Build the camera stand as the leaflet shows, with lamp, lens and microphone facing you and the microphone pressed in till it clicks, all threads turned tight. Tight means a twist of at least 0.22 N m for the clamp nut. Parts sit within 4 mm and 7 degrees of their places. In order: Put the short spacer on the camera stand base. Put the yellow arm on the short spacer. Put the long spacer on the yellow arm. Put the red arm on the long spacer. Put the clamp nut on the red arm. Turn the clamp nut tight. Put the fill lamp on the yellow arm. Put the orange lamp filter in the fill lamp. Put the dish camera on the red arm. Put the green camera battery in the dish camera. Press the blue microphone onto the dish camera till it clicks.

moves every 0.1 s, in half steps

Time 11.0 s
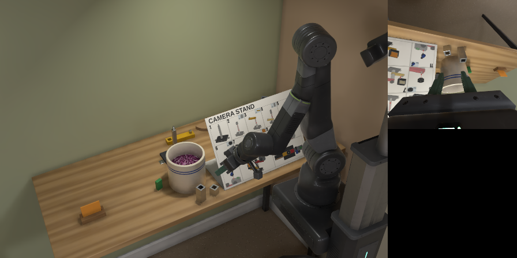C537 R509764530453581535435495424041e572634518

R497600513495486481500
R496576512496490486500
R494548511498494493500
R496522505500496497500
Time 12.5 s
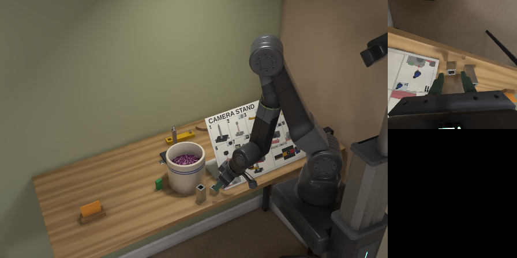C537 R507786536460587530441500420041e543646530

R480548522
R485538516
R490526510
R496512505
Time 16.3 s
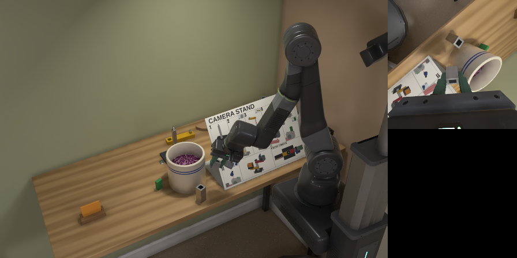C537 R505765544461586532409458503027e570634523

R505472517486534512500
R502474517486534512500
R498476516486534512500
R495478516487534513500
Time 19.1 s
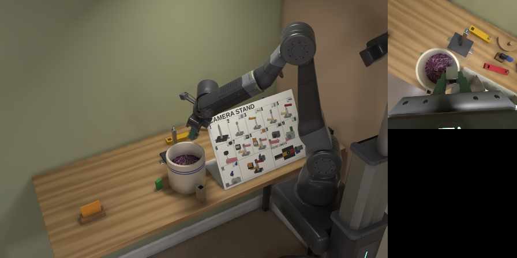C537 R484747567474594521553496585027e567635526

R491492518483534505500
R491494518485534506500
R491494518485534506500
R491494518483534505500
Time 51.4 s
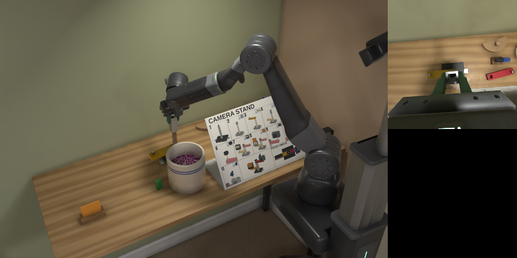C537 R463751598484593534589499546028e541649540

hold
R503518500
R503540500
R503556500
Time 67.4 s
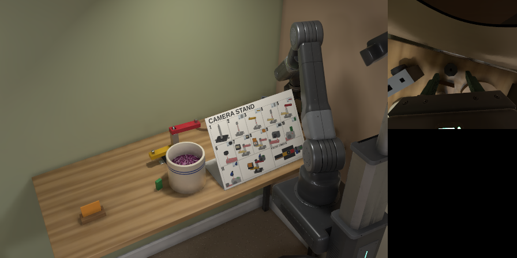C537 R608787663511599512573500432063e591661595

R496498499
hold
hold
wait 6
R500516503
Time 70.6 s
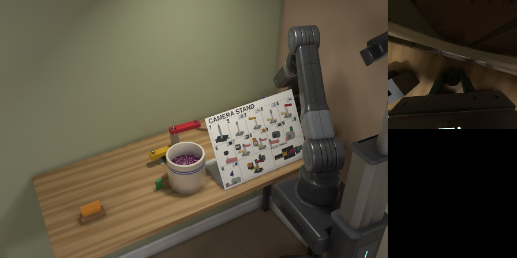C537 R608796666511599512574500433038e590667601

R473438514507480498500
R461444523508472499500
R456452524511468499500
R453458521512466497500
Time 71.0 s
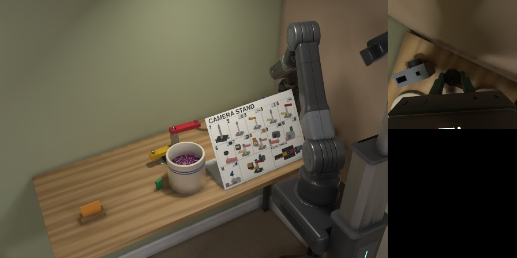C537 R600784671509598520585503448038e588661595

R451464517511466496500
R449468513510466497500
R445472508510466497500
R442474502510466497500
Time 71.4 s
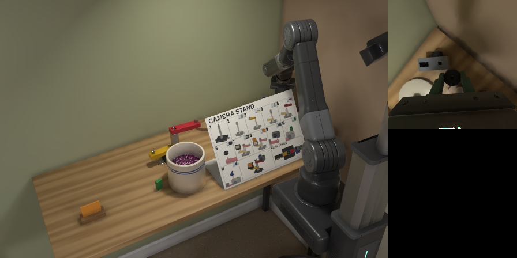C537 R589777674505595529596504472038e583657590

R441476494507466498500
R439480487505466497500
R438480482505466497500
R439482477505466497500
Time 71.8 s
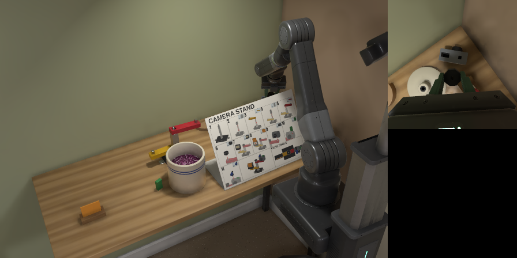C537 R576773672499594534600502498038e579654585

R440482470504466495500
R441480466504466495500
R442480464502466497500
R443480462502466497500
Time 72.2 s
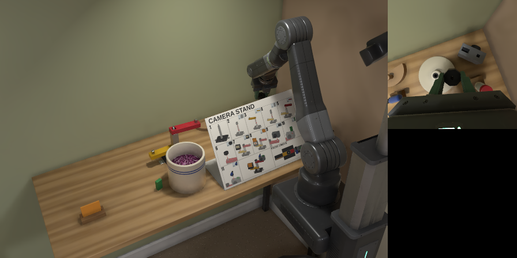C537 R563769666493593536597498524038e575650578

R443482460504466495500
R441482461504466495500
R441482461504466495500
R440482463502466497500
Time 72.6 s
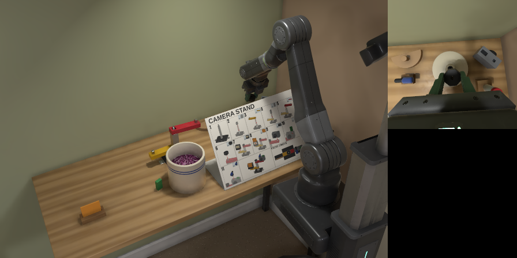C537 R550765657487592536588493548038e572647571

R440482463502466497500
R442482464502466494500
R442482464502466494500
R440482463501466496500
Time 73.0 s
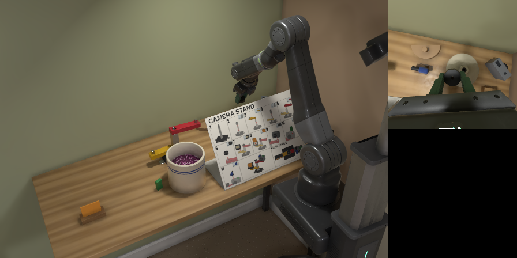C537 R537762650482592534572489568038e569645565

R441482461501466496500
R441482461502466494500
R441484461502466497500
R443484460501466496500
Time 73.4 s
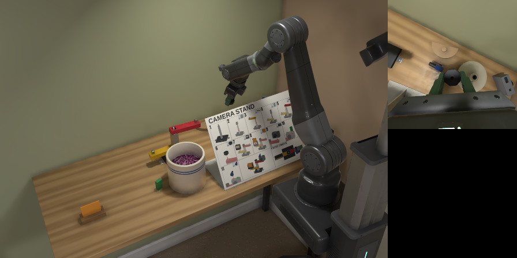C537 R523758641477593530552485584038e566643560

R445482459501466496500
R444482461501466496500
R444482461499466494500
R444482461499466494500
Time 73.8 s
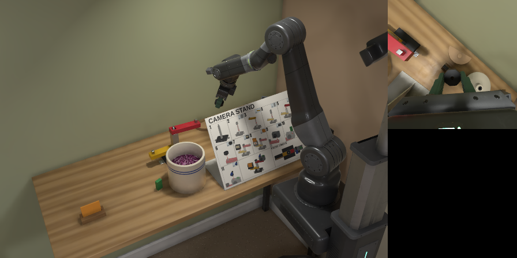C537 R511755633474594524528483595038e563643556

R445482459499466494500
R445482459499466494500
R447484461499466494500
R447486461499466494500
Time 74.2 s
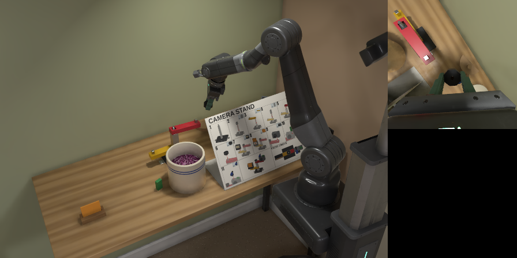C537 R499751625474595517502483598038e560643553

R447488458498466496500
R447488458498466496500
R447490458498466493500
R447494458498466493500
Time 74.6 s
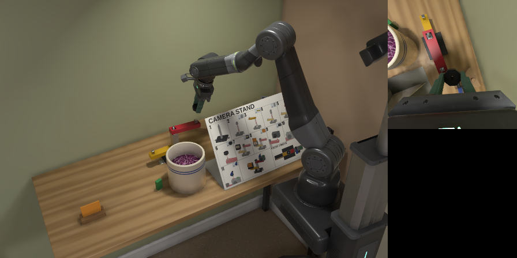C537 R487749616475596509476484596038e555645552

R447496458498466493500
R450496460496466492500
R451496461495466493500
R453498463493466492500
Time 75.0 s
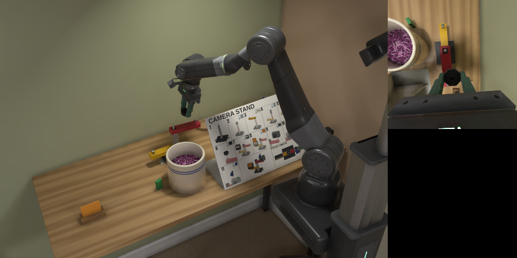C537 R475749607479598501451489586038e548648551

R454500461493466492500
R456502462493466492500
R462502467495470493500
R471506472495476493500
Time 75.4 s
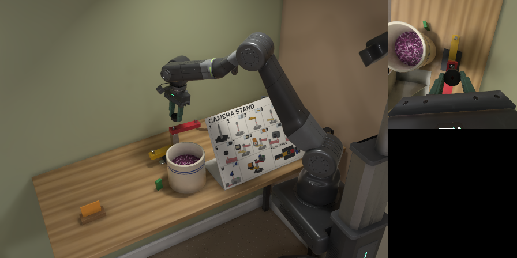C537 R466750600486599493432496574038e539653551

R481512479495482496500
R488514486497488498500
R495508493
hold
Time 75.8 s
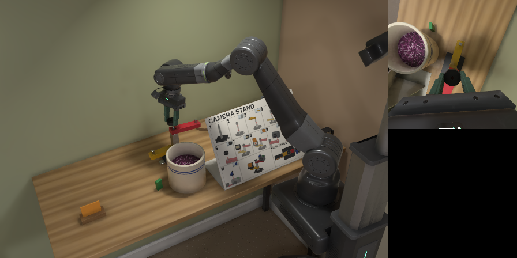C537 R461752596490599488424500565038e535657552

R504498498
hold
hold
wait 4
R506504505
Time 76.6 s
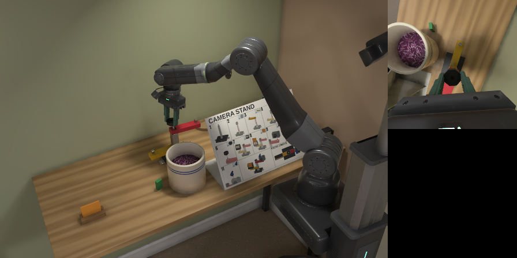C537 R461752596490599488424500565038e535656552

R511510509500498500500
R509512507
R504510501
R502510497
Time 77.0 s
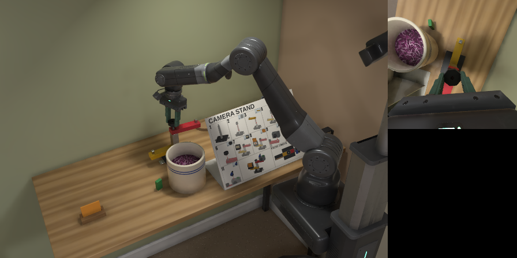C537 R462755598490599488424500564038e535657553

R502510497
R503510500
hold
hold
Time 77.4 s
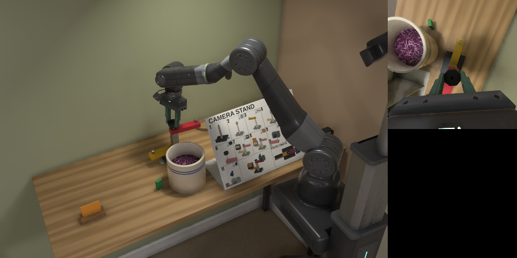C537 R462755598490599488424500564038e534657553

R504502498
R504496498
R504498498
R504502498
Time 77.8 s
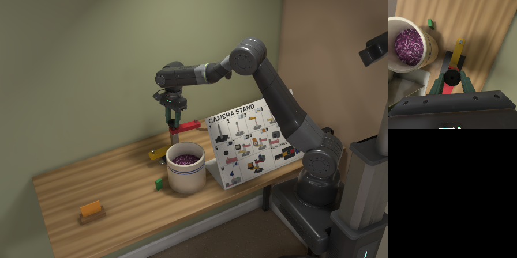C537 R462755598490599488424500564038e535657553

R504506498
R503508500
hold
R501498498
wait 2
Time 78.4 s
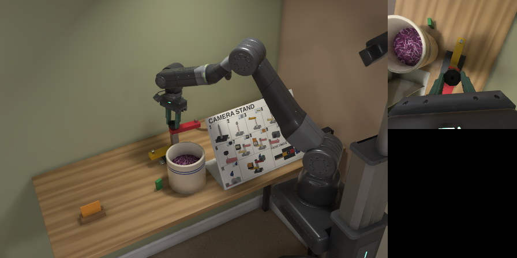C537 R463757598490599488424500564038e534658553

R501504498
R501508498
R501508498
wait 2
R501504498499500502512
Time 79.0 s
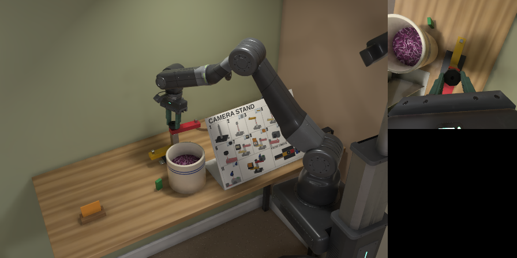C537 R463758598490599488424500564038e534658553

hold
hold
hold
R503496500504500498500
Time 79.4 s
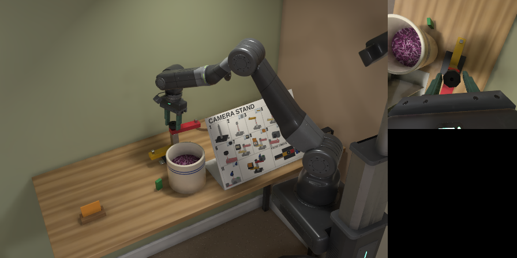C537 R462759597490599488423500564050e533658553

R504494501511500493500
R503496500514500488500
R504496501516500487500
R503496500513476490500
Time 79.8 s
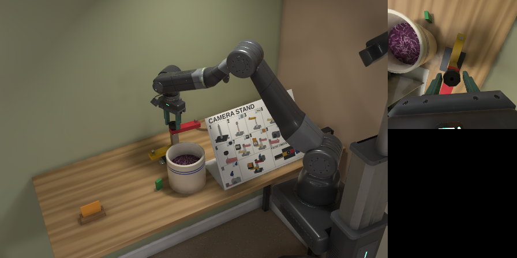C537 R462758598497600497424500564050e532659551

R503498500507434495500
R503498500503406500500
R503498500500398500500
R504498498500420500500
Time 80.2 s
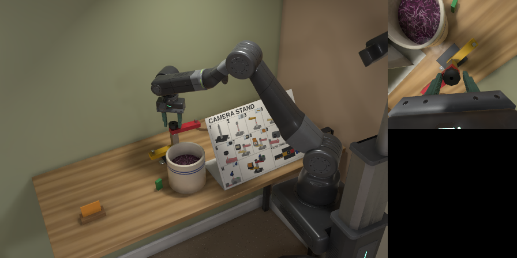C537 R463758598500600500400500509050e531659550

R504498498500460500500
hold
R501498498
R501500498500502500478
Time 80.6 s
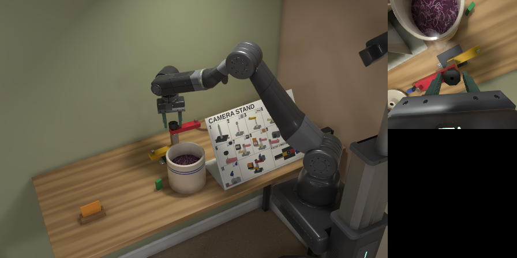C537 R463758598500600500400500491050e531659550

hold
hold
hold
hold
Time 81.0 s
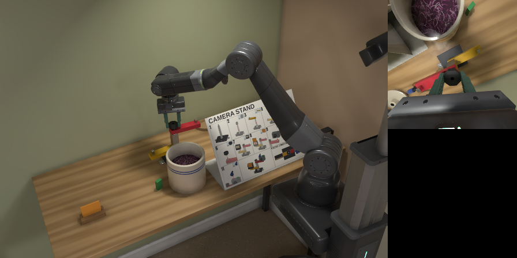C537 R463758598501600500400501492038e531659550

hold
R500498500500500503500
hold
R500500500
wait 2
R500502500500546503500
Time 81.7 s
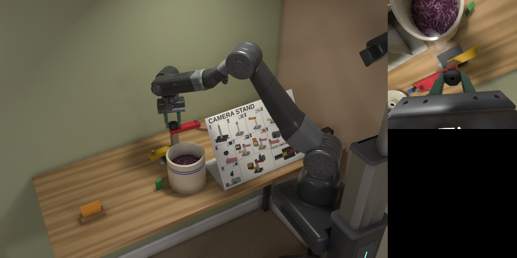C537 R463758598501600500400501491038e531659550

R500502500502592501500
R500502500502608501500
R500502500502610501500
R500502500502610501500
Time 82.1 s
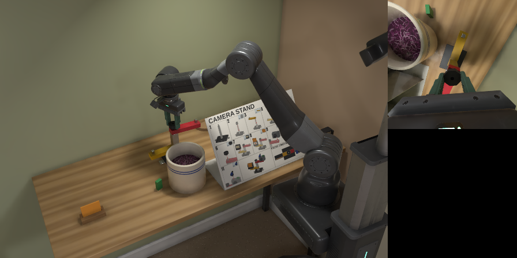C537 R463758598500600500427501569038e531659550

R500502500502610501500
R500502500502610501500
R500502500502610501500
R500502500502612501500
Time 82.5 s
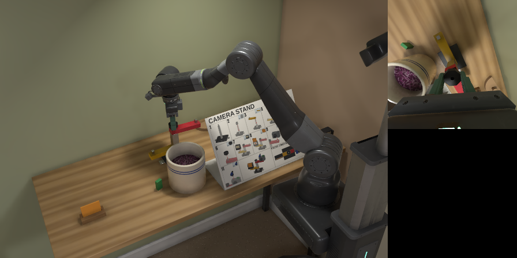C537 R463758598500600500500500600038e531659550

R500502500503612500500
R500502500501610498500
R500502500500610500500
R500502500502610501500
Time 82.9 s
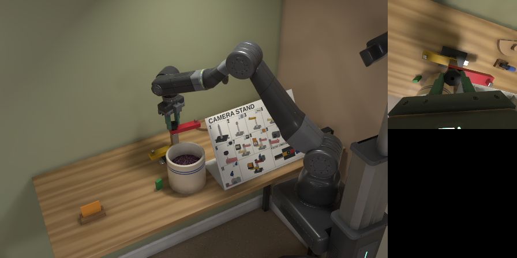C537 R463758598500600500574500568038e531659550

R500502500501610498500
R500502500500610500500
R500502500500612500500
R500502500500612500500
